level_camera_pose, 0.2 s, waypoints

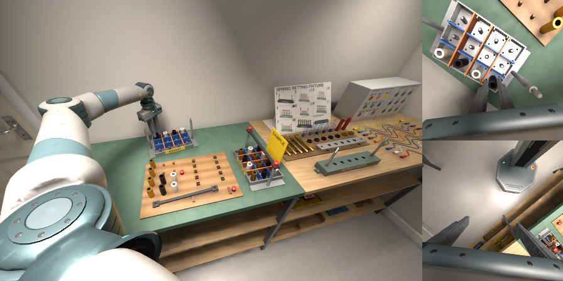R 454 274 60, 0 100 0, -80 0 60, 128. L -324 537 726, 0 100 0, -46 0 -89, 23. Base. Head 37 39. Camera 604, 0 63 78, 100 0 0
R614569265500600500420500560128 L419634432500600500454500411023 B500500500 E500500

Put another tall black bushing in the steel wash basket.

L419636432500600499453500411015 B500500499 E499500
